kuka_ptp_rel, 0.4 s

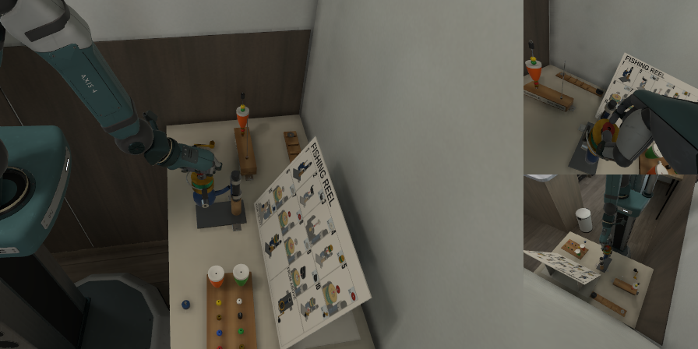R joints -16 21 145 -25 26, 448 139 193, 1 28 -96, 100 -8 -1, 9, tips 18 30 107, 18 63 108, 6 45 64. Torso joints 737. Base. Camera 527 -512 973, 7 63 -77, 100 -7 4

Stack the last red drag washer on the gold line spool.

PTP_REL {A1 0.24, A2 0.50, A3 -0.20, A4 -0.28, A5 -0.19}
GRIP(0.0)
SET_middle({middle_x 0.0, middle_y -0.1, middle_z 1.6})
